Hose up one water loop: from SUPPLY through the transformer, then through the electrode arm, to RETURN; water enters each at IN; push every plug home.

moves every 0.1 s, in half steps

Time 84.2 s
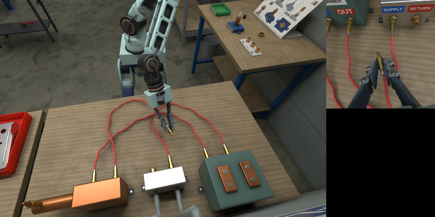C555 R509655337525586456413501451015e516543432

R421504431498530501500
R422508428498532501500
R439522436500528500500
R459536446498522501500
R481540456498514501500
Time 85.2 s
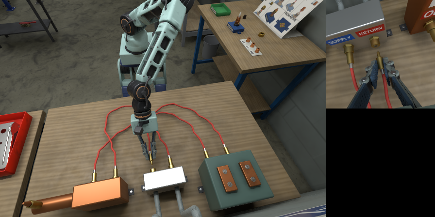C555 R489665310510586449402500481015e517561413

hold
hold
hold
R503498496
R505498491497502499500
R504498489
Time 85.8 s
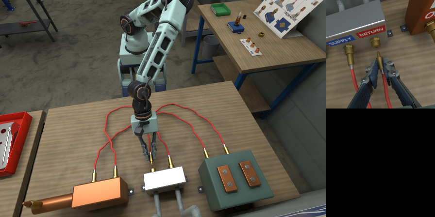C555 R490665309509585448402500482015e517561412

R504500489497500499500
R504500489497500499500
R504500489
R502498490
R501500488
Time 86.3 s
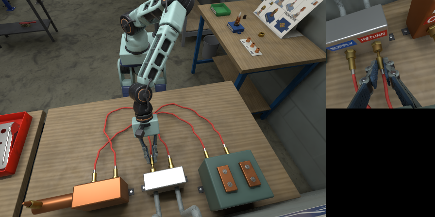C555 R491665306510584447402500482015e517562411

R501500488
R503500488
R503498488
R504498485
R504498485
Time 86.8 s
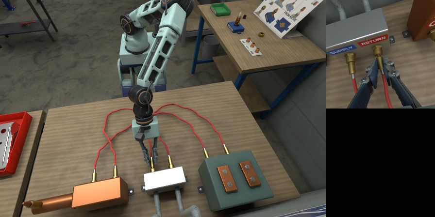C555 R491665303510585448402500482015e517564410

R504498485
R505500482
R505500478
R506498475
R506498475
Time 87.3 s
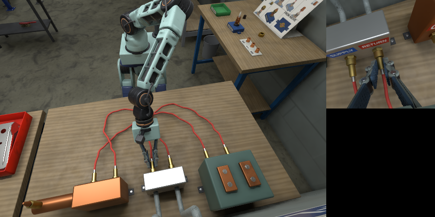C555 R491665302509585449402500482015e517565408

R505500473
R508500470
R502502499500500500500
R501500502497500499500
hold
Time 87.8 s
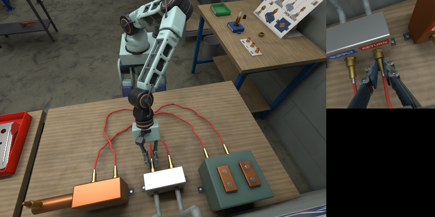C555 R491665301510585449402500482015e516565408

hold
hold
hold
R502498504496500500500
R501498506
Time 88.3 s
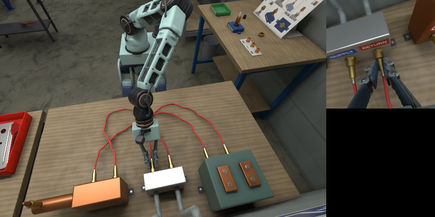C555 R491665301510584447402500482015e516565409

hold
hold
R501498502500500500500
hold
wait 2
R500500500
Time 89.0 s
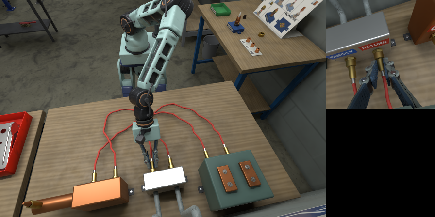C555 R491665301509584447402500483015e517565409

hold
hold
hold
R500500500500500500530
hold
hold
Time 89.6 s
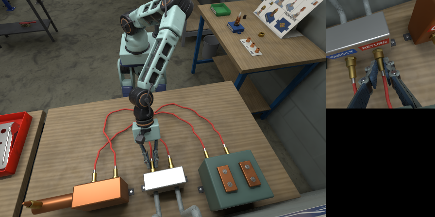C555 R491665301509584447402500482017e517565409

hold
hold
hold
hold
R499490507
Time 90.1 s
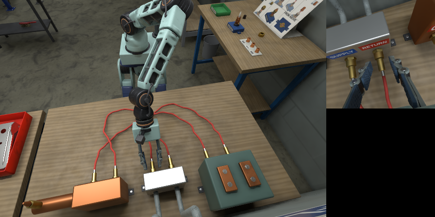C555 R491665301509584447402500482045e517565409

R498476519
R498458528
R497448530
R496436529
R495426527
